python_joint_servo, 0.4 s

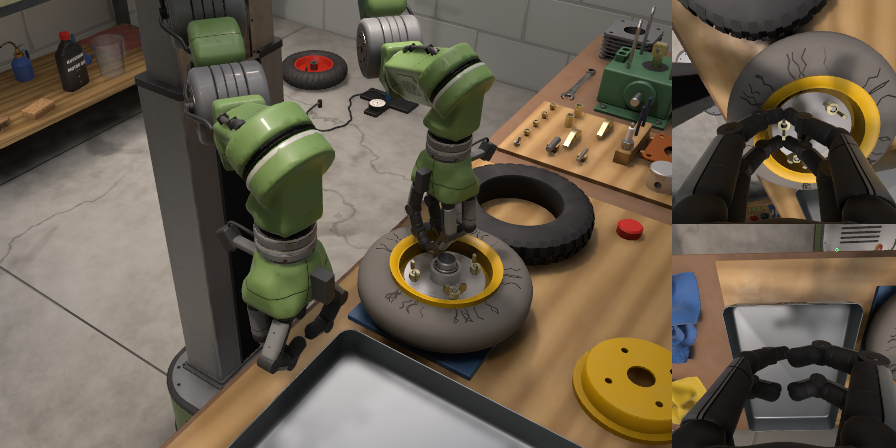R joints 38 -6 62 59 115 154 -12, 426 -465 978, 1 0 -100, 1 100 0, 0, tips 0 0 147, 18 11 108, -18 11 108, -18 -11 108. L joints -43 20 11 81 60 -148 -97, 426 -124 910, 0 1 -100, 94 -34 0, 0, tips 19 6 146, 18 -7 146, -18 -6 146, -18 6 145. Torso joints 777. Base. Camera 770 -876 1566, -45 65 -61, 82 57 0
right.servo_j([0.660, -0.104, 1.090, 1.026, 2.013, 2.685, -0.215])
right.gripper.move(0.000)
right.move_thumb(0.000, 0.000, 0.147)
right.move_index(0.018, 0.011, 0.108)
right.move_middle(-0.018, 0.011, 0.108)
right.move_ring(-0.018, -0.011, 0.108)
left.servo_j([-0.749, 0.349, 0.195, 1.417, 1.045, -2.579, -1.696])
left.gripper.move(0.000)
left.move_thumb(0.019, 0.006, 0.146)
left.move_index(0.018, -0.007, 0.146)
left.move_middle(-0.018, -0.006, 0.146)
left.move_ring(-0.018, 0.006, 0.145)
torso.move(0.777)
base.move(0.000, 0.000, 0.000)

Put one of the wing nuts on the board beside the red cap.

right.servo_j([0.661, -0.105, 1.091, 1.026, 2.013, 2.685, -0.216])
right.move_middle(-0.018, 0.012, 0.109)
right.move_ring(-0.018, -0.012, 0.108)
left.servo_j([-0.707, 0.309, 0.345, 1.380, 1.223, -2.784, -1.533])
left.move_thumb(0.018, -0.001, 0.143)
left.move_index(0.018, 0.003, 0.141)
left.move_middle(-0.018, 0.004, 0.141)
left.move_ring(-0.018, -0.003, 0.142)
